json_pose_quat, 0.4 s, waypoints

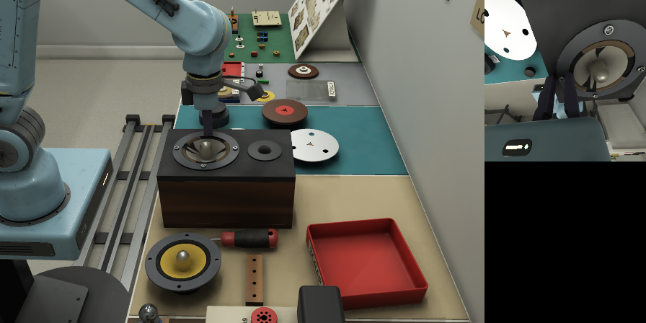R 473 -33 143, 0 -1 -100, 9 -100 1, 15. Base. Camera 570 -805 641, -3 80 -60, 100 4 -1
{"arm": {"position": [0.473, -0.033, 0.143], "rotation": [0.004, 0.999, 0.048, 0.002], "gripper": 0.015}, "base": [0.000, 0.000, 0.000]}

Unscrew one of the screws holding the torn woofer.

{"arm": {"position": [0.472, -0.032, 0.143], "rotation": [0.004, 0.999, 0.047, 0.002], "gripper": 0.006}}
